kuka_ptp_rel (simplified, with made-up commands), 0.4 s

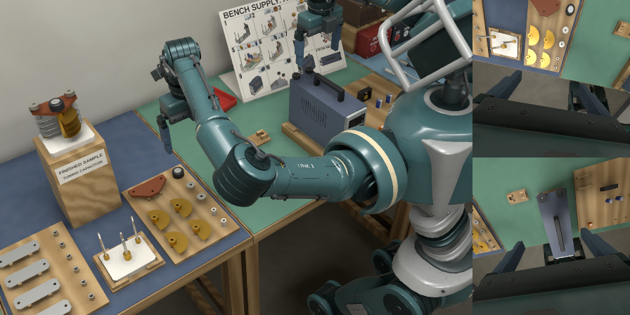R joints 110 6 -70 76 -74 115 -103, 416 17 293, 0 0 -100, 0 -100 0, 110. L joints 5 118 13 99 121 -102 14, 343 446 273, 0 0 -100, 0 -100 0, 110. Torso joints 355. Base. Camera -458 839 1001, 63 -40 -67, -57 -82 -4

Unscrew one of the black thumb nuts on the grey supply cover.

R: PTP_REL {A1 1.88, A2 2.48, A3 -7.48, A4 -1.29, A5 2.21, A6 -5.11, A7 -5.30}
R: GRIP(74.4)
L: PTP_REL {A1 0.04, A2 -0.05, A3 -0.04, A4 0.03, A5 -0.04, A6 0.01, A7 0.00}
SET_base({forward 0.3, left 0.0, turn_left 0.00})
